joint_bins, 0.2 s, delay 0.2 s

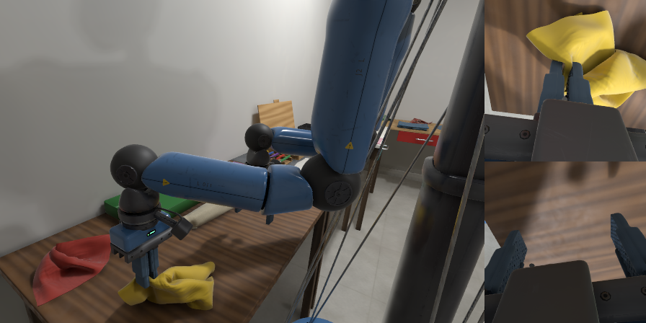R joints -50 -1 99 0 -98 -40, 308 55 82, 0 0 -100, 100 0 0, 94. L joints 32 -5 104 0 -99 -32, 351 388 83, -1 0 -100, 0 -100 0, 9. Torso joints 777. Base. Camera -2 626 456, 50 -80 -32, -84 -54 4

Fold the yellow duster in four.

128 128 128 128 128 128 255 128 128 128 128 128 128 12 128 128 128 128
